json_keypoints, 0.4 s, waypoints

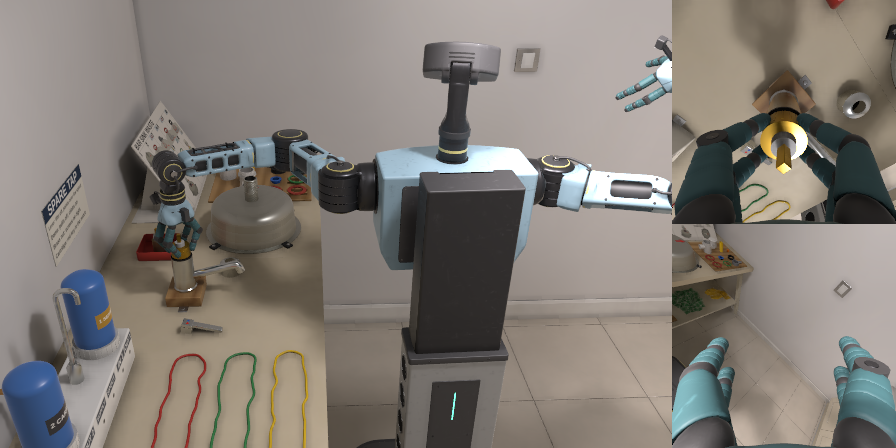R 265 -499 1353, 79 29 -53, 55 -72 42, 112, tips 19 -66 131, 19 66 131, -19 66 131, -19 -66 131. L 220 631 971, 0 0 -100, 72 -70 0, 25, tips 19 20 130, 19 -21 130, -19 -22 130, -19 21 130. Base. Camera -1166 326 1808, 87 -6 -49, -7 -100 0
{"right": {"points": [169.2, -534.5, 1416.7, 228.4, -451.7, 1325.2, 300.6, -547.2, 1380.3], "thumb": [18.6, -65.8, 131.2], "index": [18.6, 65.7, 131.2], "middle": [-18.6, 65.7, 131.2], "ring": [-18.6, -65.7, 131.2]}, "left": {"points": [220.3, 631.3, 1091.3, 236.5, 615.4, 971.3, 204.2, 647.0, 971.3], "thumb": [19.1, 20.3, 129.6], "index": [18.6, -21.1, 130.3], "middle": [-18.6, -21.5, 130.1], "ring": [-18.6, 21.1, 130.0]}, "base": [0.0, 0.0, 0.000]}

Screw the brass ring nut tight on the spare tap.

{"right": {"points": [169.4, -534.9, 1416.5, 228.6, -452.1, 1325.0, 300.7, -547.5, 1380.1]}, "left": {"points": [220.8, 631.0, 1092.2, 216.0, 616.7, 972.1, 224.7, 645.9, 972.2], "thumb": [18.1, 3.5, 123.3], "index": [18.6, 6.2, 117.9], "middle": [-18.6, 5.7, 117.7], "ring": [-18.6, -5.9, 117.7]}, "base": [-0.1, 0.0, 0.000]}
